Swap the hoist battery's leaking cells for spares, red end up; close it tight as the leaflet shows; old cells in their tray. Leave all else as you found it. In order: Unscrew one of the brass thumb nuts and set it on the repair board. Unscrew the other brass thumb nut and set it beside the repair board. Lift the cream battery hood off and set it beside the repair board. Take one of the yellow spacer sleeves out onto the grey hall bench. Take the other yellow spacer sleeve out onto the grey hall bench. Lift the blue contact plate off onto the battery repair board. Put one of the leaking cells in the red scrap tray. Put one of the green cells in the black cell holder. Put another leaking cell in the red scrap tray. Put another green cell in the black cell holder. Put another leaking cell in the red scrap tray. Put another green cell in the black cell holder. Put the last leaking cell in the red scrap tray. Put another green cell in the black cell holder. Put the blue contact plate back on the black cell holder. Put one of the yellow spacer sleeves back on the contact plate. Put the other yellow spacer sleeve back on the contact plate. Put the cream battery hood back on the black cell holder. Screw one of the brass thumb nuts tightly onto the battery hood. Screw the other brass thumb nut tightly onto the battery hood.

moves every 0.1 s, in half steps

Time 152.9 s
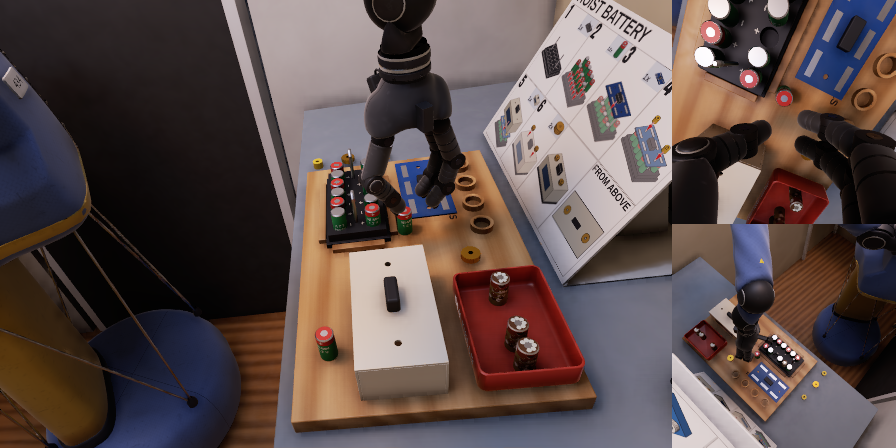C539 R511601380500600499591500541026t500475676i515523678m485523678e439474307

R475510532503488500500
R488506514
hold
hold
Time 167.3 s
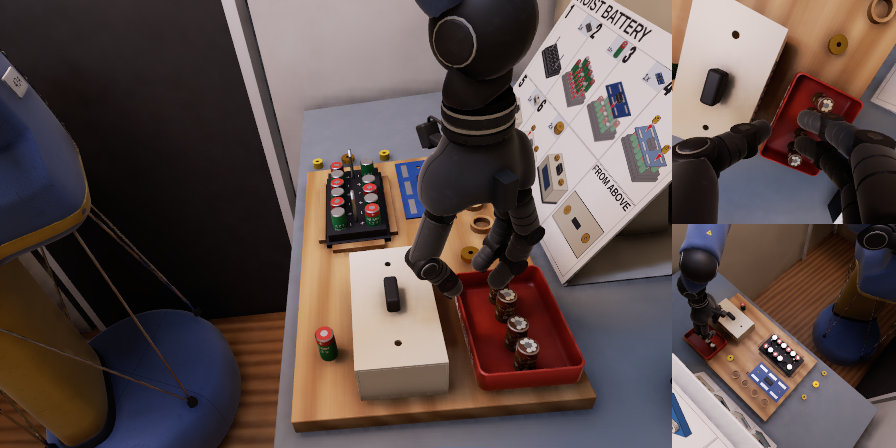C539 R521596335501600499589500545026t500475677i515523678m485523678e425471298

R404472488499414502500
R397480490499406504500e428450491
R391490488499400504500e425450495
R391496488499398502500e423454497
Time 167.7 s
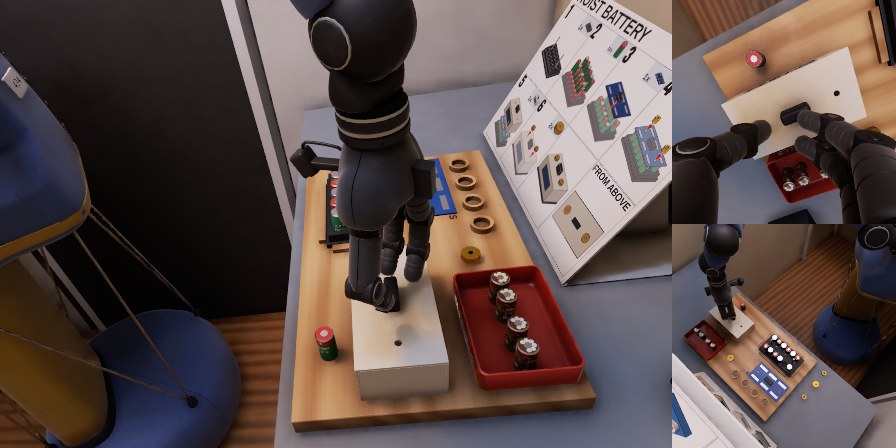C539 R499593333501600499537500593026t500475677i515523678m485523678e407459295

R399510489499408502500e434480482
R413524491500422503500e454500476
R440536493500444503500
R467538495499470502500
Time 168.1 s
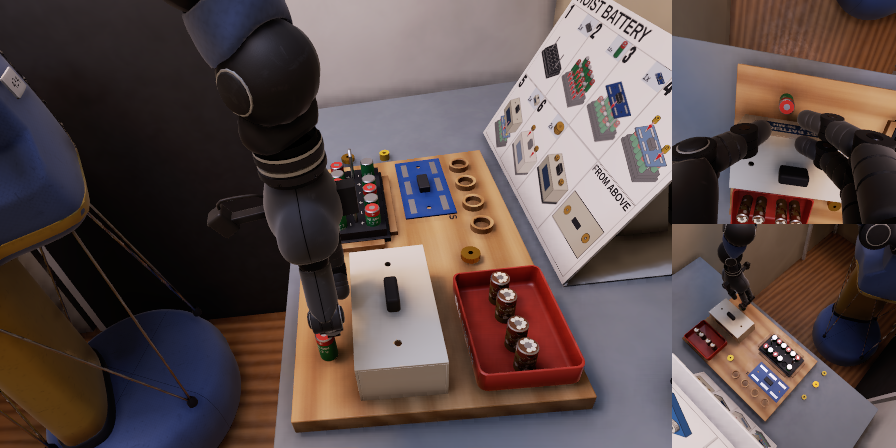C539 R483599331501600499486501599026t500475677i515523678m485523678e395456291

R484528500499488502500
R496510502
hold
R496496502
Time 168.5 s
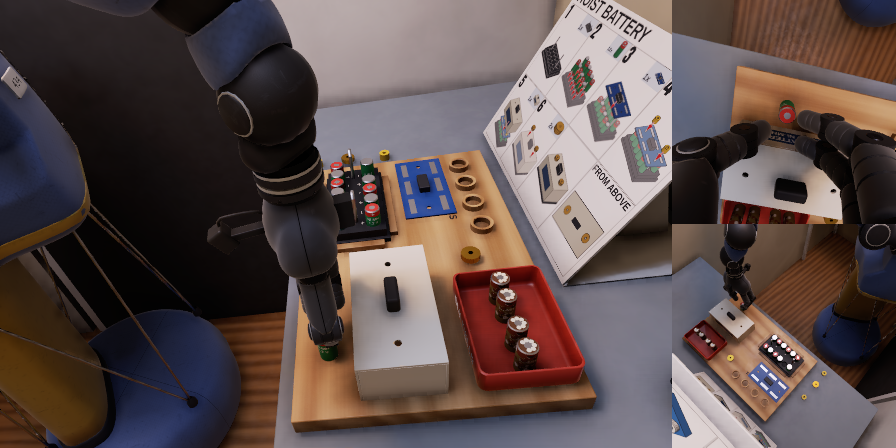C539 R482602331500600499483501599026t500475677i515523678m485523678e396457291

hold
R497504503502500501500
R498514506
R496522505
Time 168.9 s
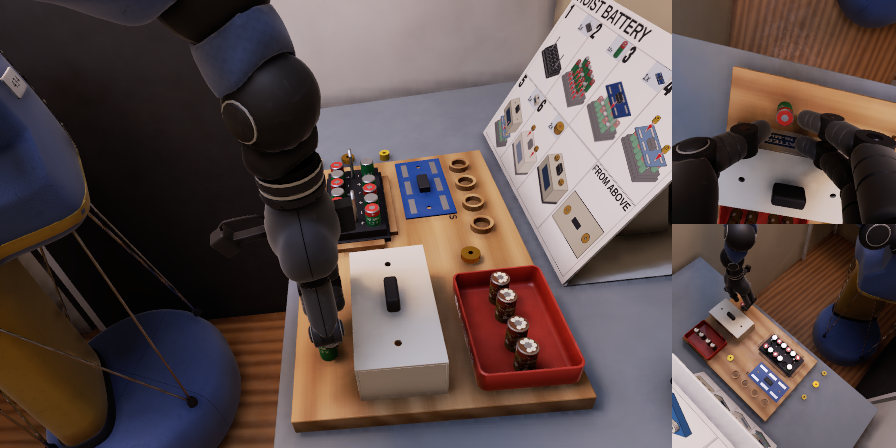C539 R482605331499600500483500599026t500475677i515523678m485523678e397459290

R497526503
R497524500
R497520500
R496512502
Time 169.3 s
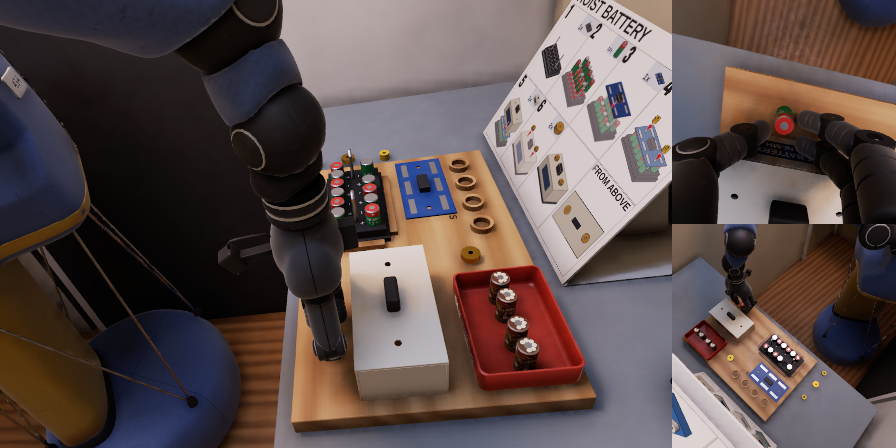C539 R481610331499600500483500599026t500475677i515523678m485523678e400462289

hold
hold
Rt500504500i500496500m500496500
Rt500505500i500495500m500495500
Rt500505500m500495500
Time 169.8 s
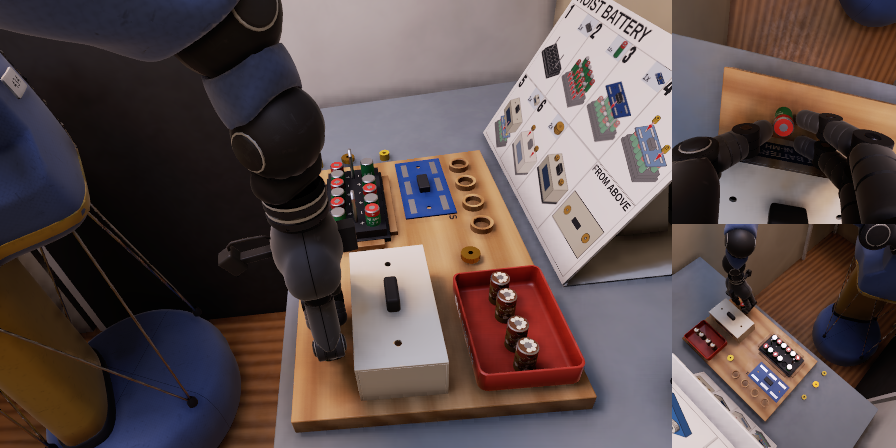C539 R481610332499600500483500599021t500478677i515521678m485521678e400463289

Rt500502499i500499499m500498499
Rt500504498i500497499m500497499
hold
Rt500503499
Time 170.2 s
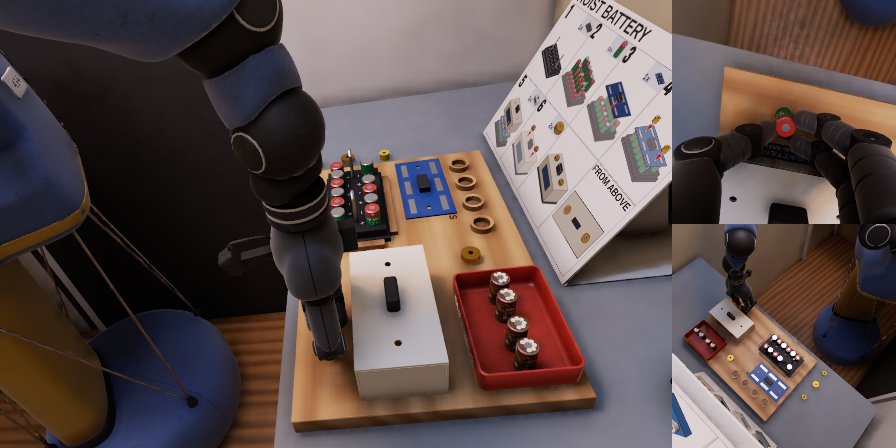C539 R481611331499600500483500599015t500481676i515520678m485517677e400463289

Rt500502500
hold
Ri500496499
Rt500503499m500499500
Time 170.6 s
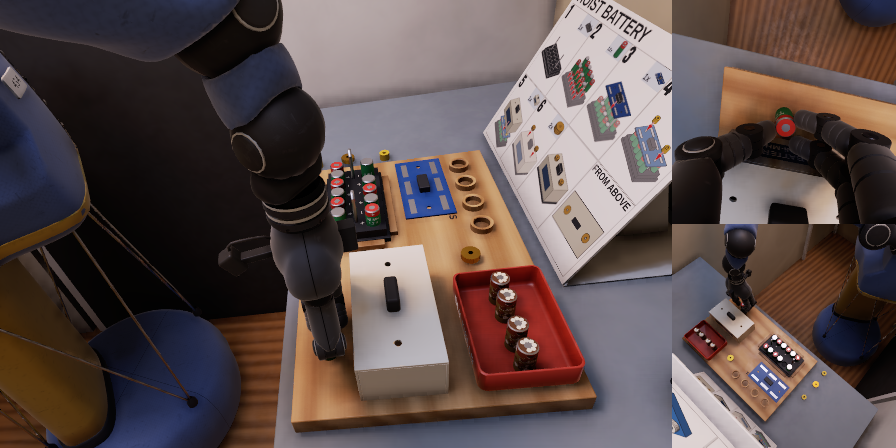C539 R481610331499600500483500599015t500481676i515519678m485516677e400463289

hold
Ri500496499
R499494502m500499500
R499476502
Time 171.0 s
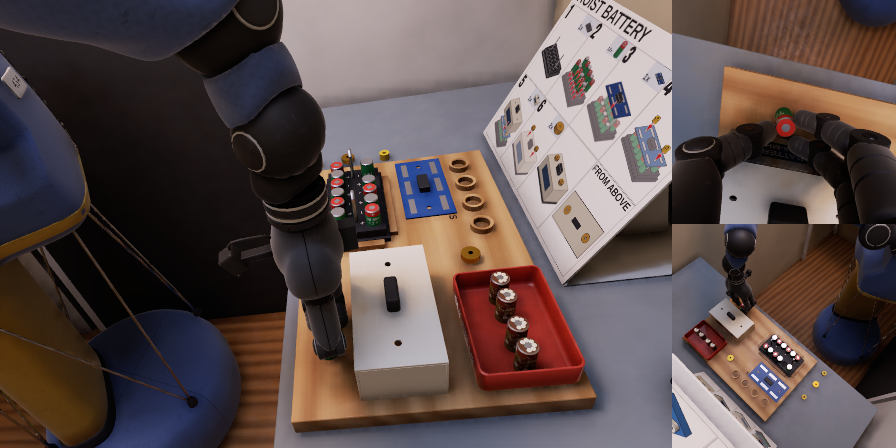C539 R481610332499600500483500599014t500481676i515519678m485515677e400462289

R499454502i500495499
R499430510500506500500
R502418525500514500500e480468517
R508430555500530500500e504480520
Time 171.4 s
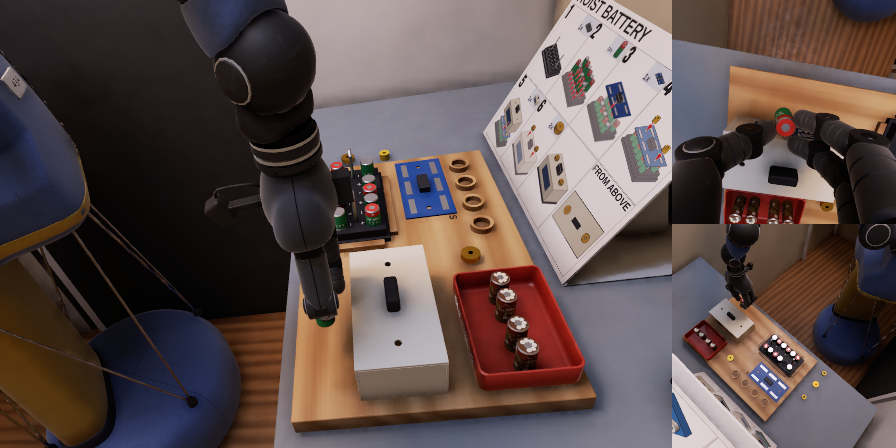C539 R482595335500600500491500600014t500481676i515519678m485515677e395456292

R513454583502546501500e534502516
R518474598502554501500e555514513
R518482598502554501500e562516517
R515484598500554500500
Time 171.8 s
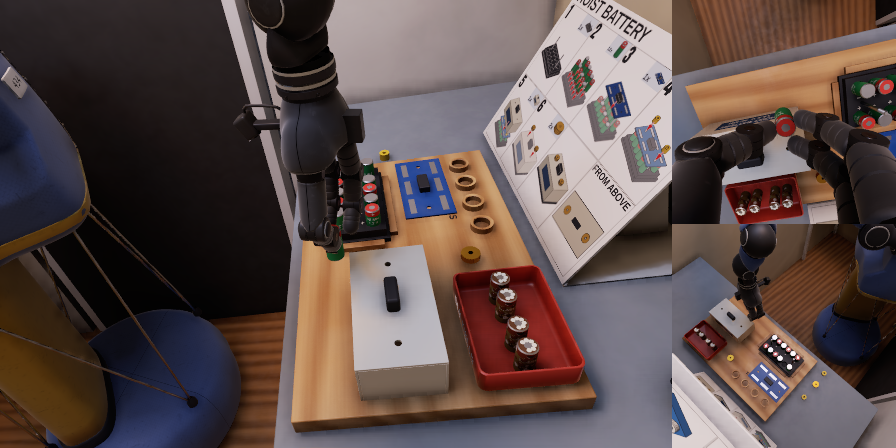C539 R487590356499600499531501595014t500481676i515519678m485515677e405456296

R514484600501554498500
R517482599503556500500
R517482599503556500500
R517488597503554500500
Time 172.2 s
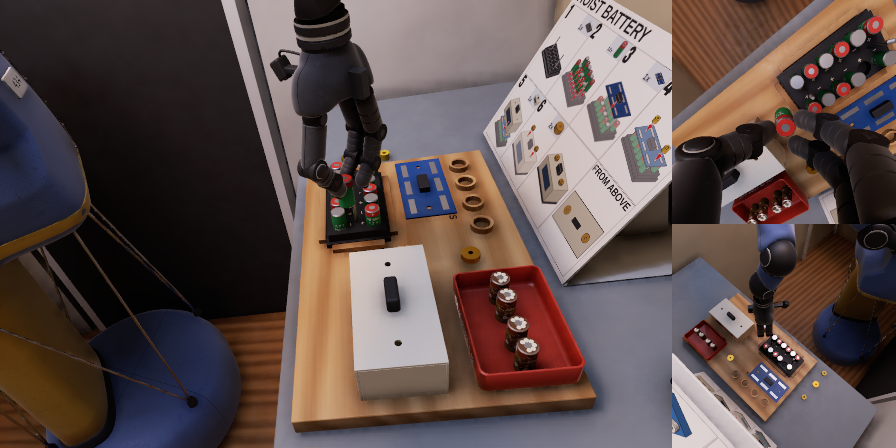C539 R491587375499600499563501578014t500481676i515519678m485515677e419457304

R515492598503554500500
R517504597503554500500e564500558
R517514597501554498500
R516522591501550498500
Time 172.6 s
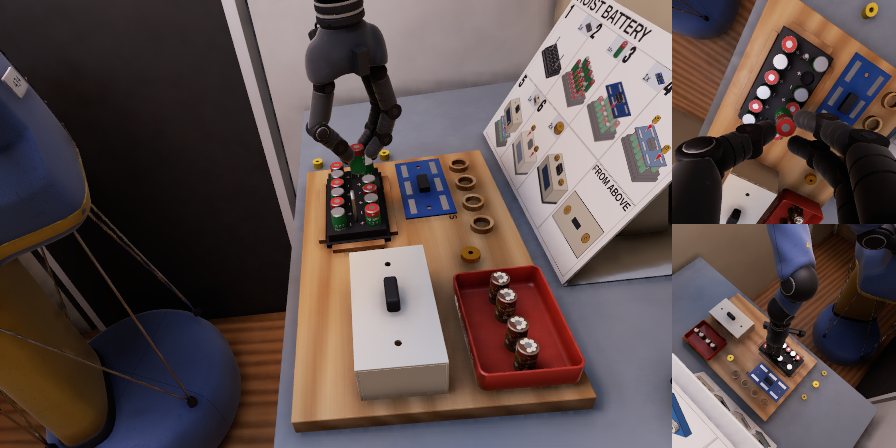C539 R495589399499600499591501542014t500481676i515519678m485515677e433455319

R513526580503544500500
R508526558503532500500
R505522534504520498500
R501510514
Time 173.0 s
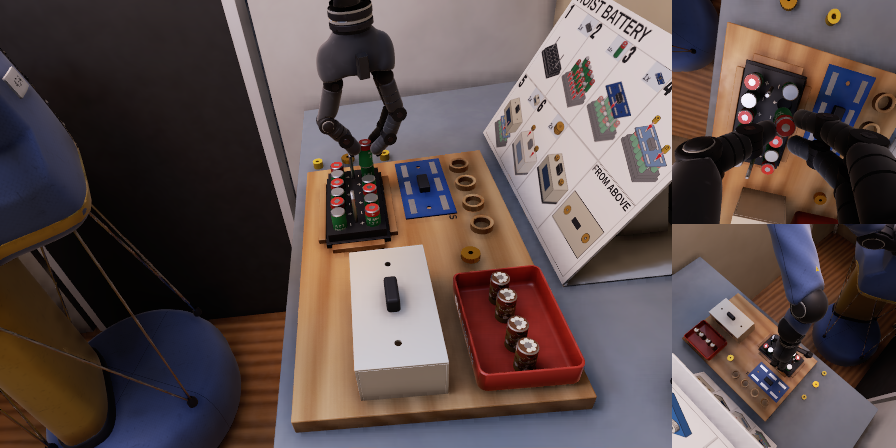C539 R498595410499600500598501522014t500481676i515519678m485515677e443457328

R499500502501502498500
hold
hold
R496504502
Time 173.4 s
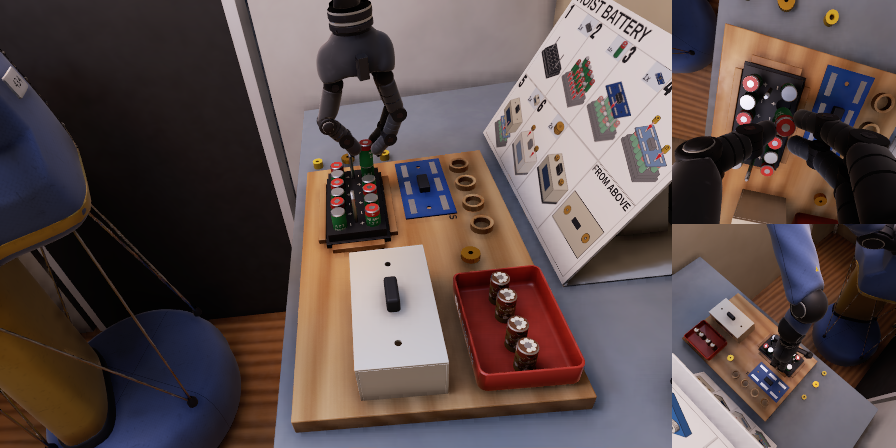C539 R498595410499600500598501521014t500481676i515519678m485515677e443457329

R496514502
R497530500
R497542500
R497540500
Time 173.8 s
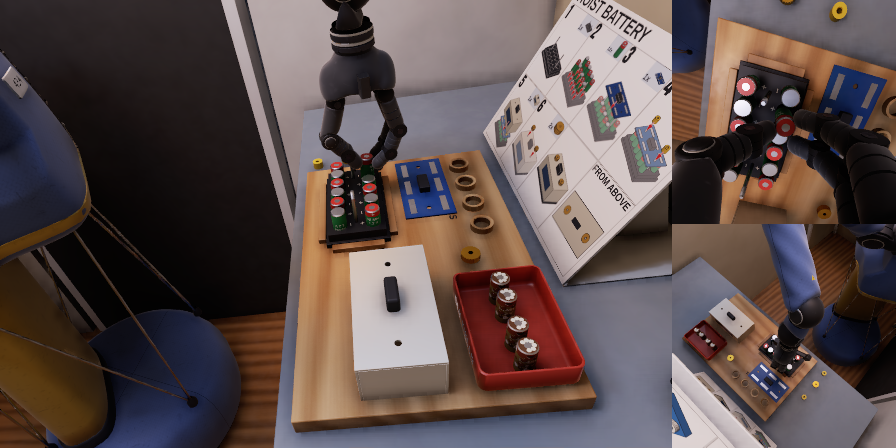C539 R498603410499600500598501521014t500481676i515519678m485515677e446460329

R497530500i500494498
R497522500
R497518500
hold
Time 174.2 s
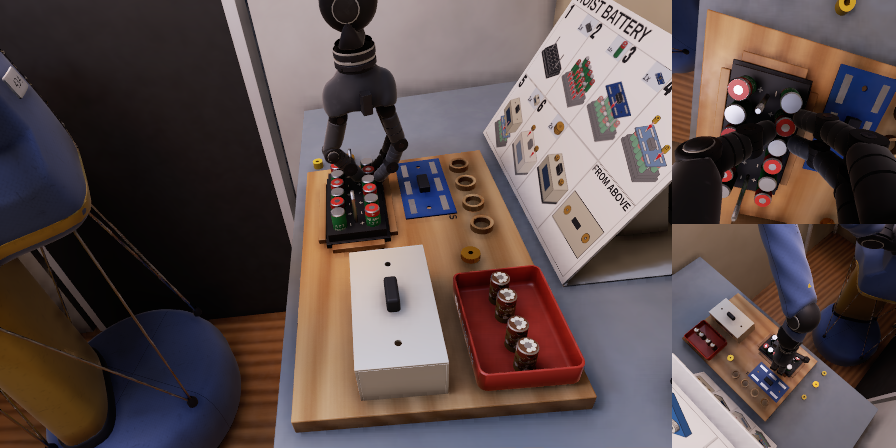C539 R498608410499600500598501521014t500481676i515518678m485515677e449463330

R497500500
hold
hold
Rt500502500i500496499
Rt500501500i500499500
